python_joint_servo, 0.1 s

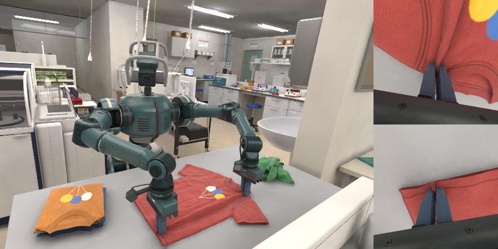R joints 96 26 -104 59 -79 82 122, 601 -205 815, 1 1 -100, -100 0 -1, 4. L joints 102 21 -116 60 -69 77 -56, 598 173 814, 1 0 -100, -100 1 -1, 5. Torso joints 253. Base. Camera 1056 -455 1292, -79 55 -27, 56 83 6
right.servo_j([1.680, 0.455, -1.822, 1.033, -1.373, 1.434, 2.127])
right.gripper.move(0.004)
left.servo_j([1.779, 0.360, -2.033, 1.039, -1.204, 1.338, -0.985])
left.gripper.move(0.005)
torso.move(0.253)
base.move(0.000, 0.000, 0.000)

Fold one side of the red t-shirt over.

right.servo_j([1.673, 0.448, -1.824, 1.018, -1.372, 1.435, 2.118])
right.gripper.move(0.006)
left.servo_j([1.772, 0.358, -2.035, 1.033, -1.205, 1.334, -0.987])
left.gripper.move(0.006)
